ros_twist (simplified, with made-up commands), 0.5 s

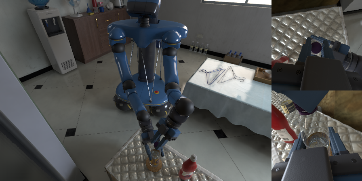R 810 222 107, 84 48 -27, 50 -87 1, 55. L 802 214 204, 40 -41 -82, -71 -70 1, 27. Camera 1153 214 811, -75 -20 -64, -24 97 -2

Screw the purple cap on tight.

right_twist: {linear: {x: 0.000, y: 0.000, z: 0.000}, angular: {x: 0.00, y: 0.00, z: 0.00}}
right_gripper: {position: 0.079}
left_twist: {linear: {x: -0.001, y: 0.002, z: 0.004}, angular: {x: 0.00, y: 0.00, z: 0.00}}
left_gripper: {position: 0.048}
